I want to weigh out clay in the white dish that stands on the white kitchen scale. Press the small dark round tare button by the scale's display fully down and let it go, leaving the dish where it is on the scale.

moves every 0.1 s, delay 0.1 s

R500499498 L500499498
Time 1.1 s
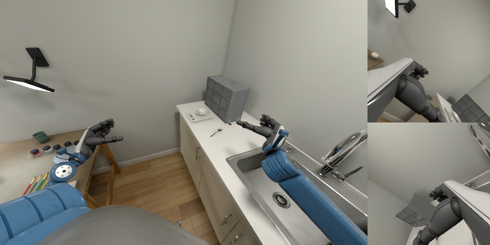C537 R591593378466507594594504534136t521485675i530648677m506649678r482650673l460647646e644637232 L403614383577505564563514424136t521515675i530352677m506351678r482350673l460353646e392656218

Lt510495502i500495498m500499500
Lt552463501i502479490m500487498r500495499l500499499
R501499499 L501498499t581420481i505460476m500467494r498483494l496494496
Lt570385452i507452466m500451483r495459479l491486490
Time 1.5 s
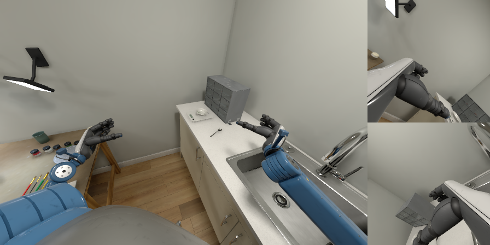C537 R591593378466507594594504534136t521485675i530648677m506649678r482650673l460647646e644637231 L403614382577505564563514424136t540506678i530347675m506347678r482349672l460353646e392656218

Lt513379434i506466473m501450471r494455471l485474478
Lt474414449m501475482r496473481l487477479
L500499498t473462478i501495494m500486487r498487488l492486486
Lt487491497i499498498m500496496r499494494
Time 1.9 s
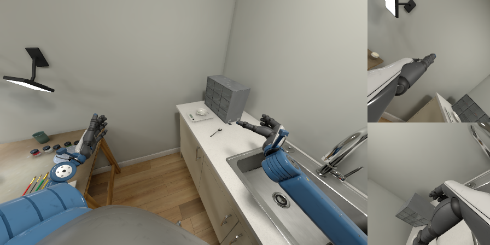C537 R591593378466507594594504534136t521485675i530648677m506649678r482650673l460647646e644637231 L403614383576505564563513424048t597366612i537303646m506290652r476302646l448334631e392656218

Lt497512511i490530523m499527517r500511509l499502501
Lt489531518i487579537m499605524r503569530l503533519
Lt474550515i490614529m502642476r508628502l515590511
Lt457561499i496588508m504609435r509622445l522606467
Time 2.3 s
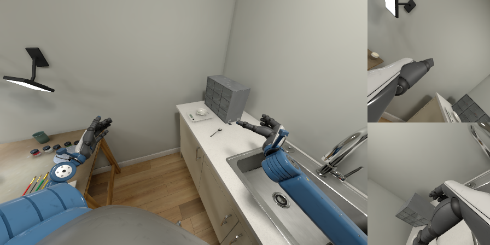C537 R591593378466507594594504534136t521485675i530648677m506649678r482650673l460647646e644637232 L403614382577505564563514424000t576377624i525360679m505362677r478345668l447352643e392656218

Lt462549491i500543496m504544437r506568425l517572438
Lt475530492l511523450
Lt490510495i500503499m500501493r501501485
Lt496503497i500503499r500500496l501500494
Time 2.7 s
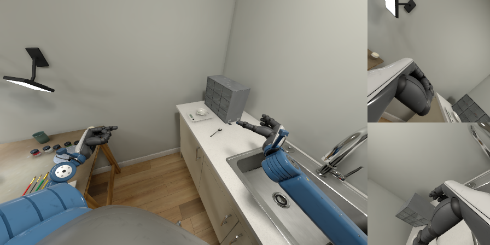C537 R591593378466507594594504534136t521485675i530648677m506649678r482650673l460647646e644637232 L403614382576505564563514424000t534434618i523424679m509438607r486443596l468446588e392656218

L506499505501500502500t497502497i501507498r500500498
L516500515502500504500t497502498
L527502526502501507500
L535503534502501510500
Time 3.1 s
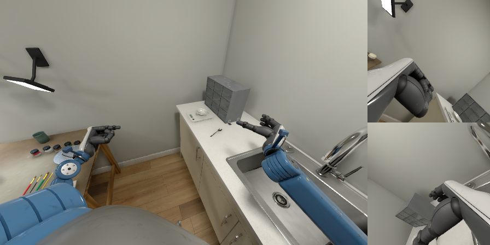C536 R591593378466507594594504534136t521485675i530648677m506649678r482650673l460647646e644637232 L407614387576507564562517424000t530437614i524431677m509438606r486443594l469445584e392657222

L540503538502501511500
L542504539503500512500
L542504539503500512500
L542504538502500512500
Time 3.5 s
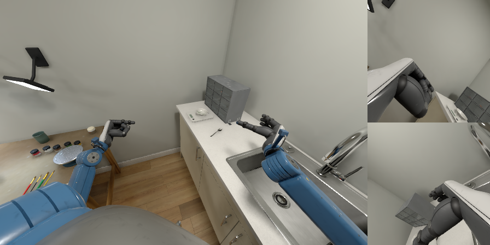C537 R591593378466507594594504534136t521485675i530648677m506649678r482650673l460647646e644637231 L423617403576516563557530424000t529437614i524432677m509438606r486443594l469445584e395663239

L542504537502500511500
L542504537503500512500
L543505537503500512500
L544505537502500512500
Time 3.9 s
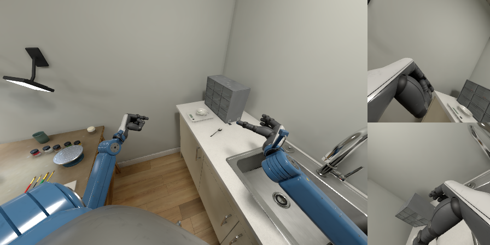C537 R591593378466507594594504534136t521485675i530648677m506649678r482650673l460647646e644637231 L438620417573525563552540424000t529437614i524432677m509438606r486443594l469445584e403669258

L544506536502500511500
L544506536503500511500
L545507535503500512500
L545506535503501512500
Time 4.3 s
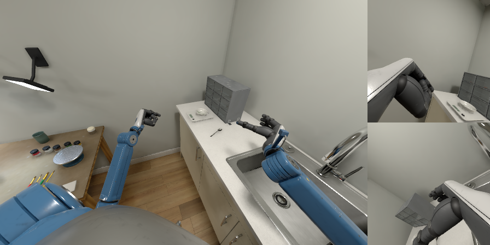C537 R591593378466507594594504534136t521485675i530648677m506649678r482650673l460647646e644637231 L458624435569535563542551425000t529437614i524432677m509438606r486443594l469445584e413671275

L545507535502501512500
L545507534502500511500
L546508533503500511500
L547508533503500511500
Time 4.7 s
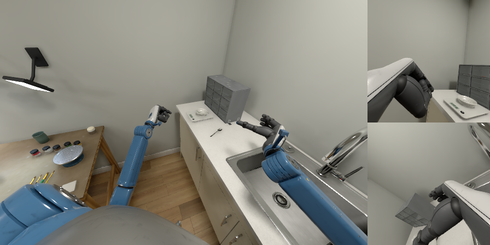C537 R591593377466507594594504534136t521485675i530648677m506649678r482650673l460647646e644637231 L476628450563544564532560426000t529437614i524432677m509438606r486443594l469445584e423670291

L546509532503500511500
L545509530503500511500
L540508525502500510500
L534506521502500508500
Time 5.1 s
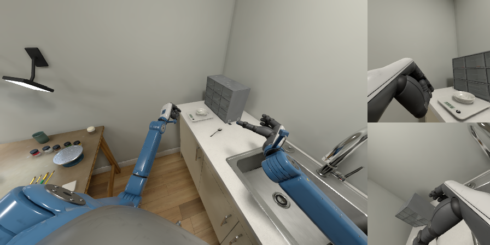C537 R590593377466507594594504534136t521485675i530648677m506649678r482650673l460647646e644637231 L492632462557551565522566429000t529437614i524432677m509438606r486443594l469445584e435667304

L522504513501500505500
L510501505501500502500
hold
hold
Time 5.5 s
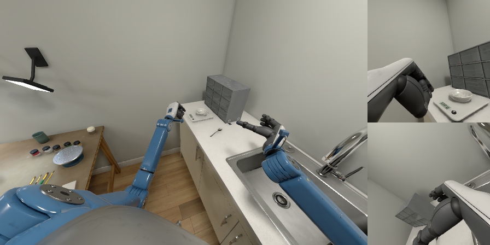C537 R590593377466507594594504534136t521485675i530648677m506649678r482650673l460647646e644637230 L501635468553554565516569430000t529437614i524432677m509438606r486443594l469445584e441664310

hold
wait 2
L500498498
L500498498
hold
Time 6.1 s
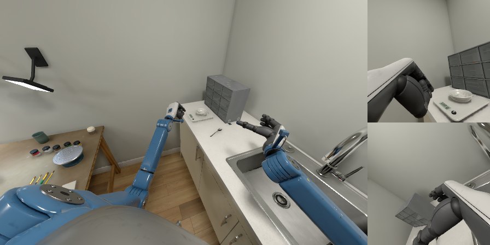C537 R590593377466507594594504534136t521485675i530648677m506649678r482650673l460647646e644637230 L501635468553554566517569430000t529437614i524432677m509438606r486443594l469445584e442664309

hold
L510503501499501502500
L522508504498501504500
L533516506497502506500
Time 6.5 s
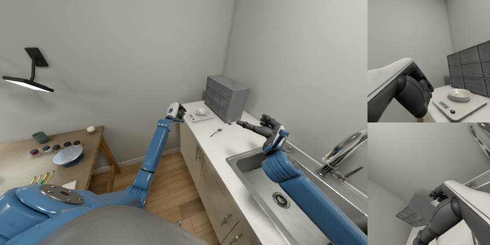C537 R590593377466507594594504534136t521485675i530648677m506649678r482650673l460647646e644637231 L504636468553555565515569429000t529437614i524432677m509438606r486443594l469445584e442664310

L537522507497502507500
L533525506497502506500
L526526504497502506500
L514524502498501505500
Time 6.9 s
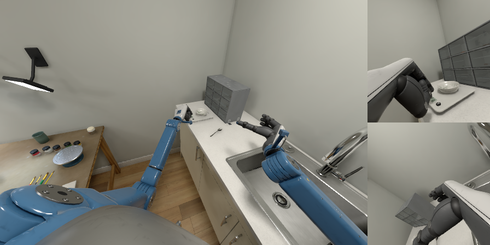C537 R590593377466507594594504534136t521485675i530648677m506649678r482650673l460647646e643637231 L518646471549563560507566426000t529437614i524432677m509438606r486443594l469445584e450662314

L507519500499501503500
L502515499
L499512499
L499510499
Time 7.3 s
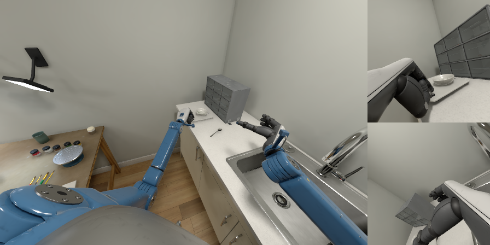C537 R590593377466507594594504534136t521485675i530648677m506649678r482650673l460647646e644637231 L521654472548565559503566425000t529437614i524432677m509438606r486443594l469445584e452662314

L499508499
L500507499
L500507499
L500506500499500501500
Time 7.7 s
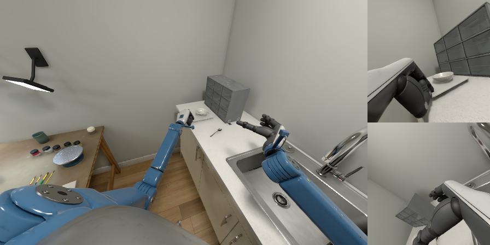C537 R590593377466507594594504534136t521485675i530648677m506649678r482650673l460647646e644637231 L520657472548565559504566425000t529437614i524431677m509438606r486443594l469445584e451662314

L500506500
Li500502499
hold
L500504500i500503499
